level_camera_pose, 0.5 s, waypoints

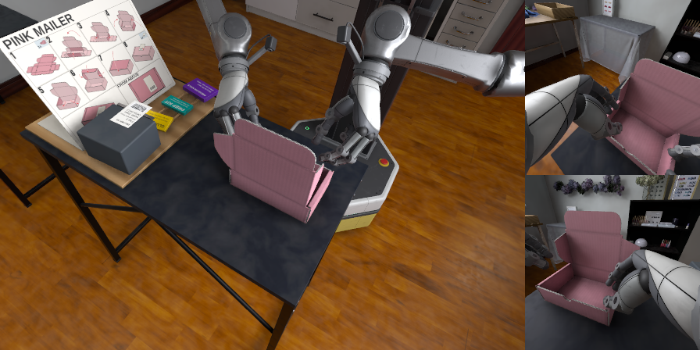R 14 494 499, 45 80 -39, -46 -16 -87, 20, tips 16 33 134, 25 69 135, 7 69 135, -11 43 71. L 148 442 436, -58 81 -11, -37 -14 92, 26, tips 15 -30 135, 26 -72 135, 6 -72 135, -10 -43 71. Base. Camera 1308, 5 78 63, 100 -7 0
R503624375545580461454484413020t500500500i500500500m500500500r500500500 L537610359442581489463486592026t500500500i500500500m500500500r500500500 B500500500

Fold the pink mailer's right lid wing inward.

R503627375546581463454486413025m498509505 L542613353440579512525505597015t501491498i500506499m500505499r500500499
